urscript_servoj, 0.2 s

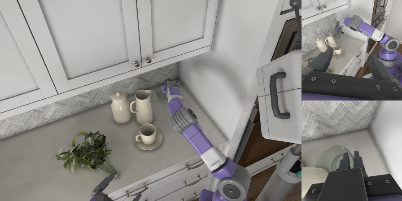R joints 9 53 -69 69 -128 -20 153, 489 -714 213, 33 -67 -66, -80 -58 18, 15. L joints 9 8 11 84 47 95 71, 378 84 537, -13 -92 -36, -94 23 -25, 94. Torso joints 335. Camera 151 367 1304, 26 -63 -73, -94 -35 -4
servoj([0.1576, 0.9281, -1.2075, 1.2055, -2.2362, -0.3481, 2.6642]) # right
rq_move(214) # right
servoj([0.1624, 0.1333, 0.1844, 1.4744, 0.8196, 1.6603, 1.2393]) # left
rq_move(0) # left
set_torso([0.335])

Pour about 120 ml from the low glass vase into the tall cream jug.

servoj([0.0540, 0.9418, -1.3308, 1.2292, -2.2975, -0.3834, 2.6690]) # right
rq_move(255) # right
servoj([0.1639, 0.1324, 0.1835, 1.4754, 0.8202, 1.6616, 1.2375]) # left
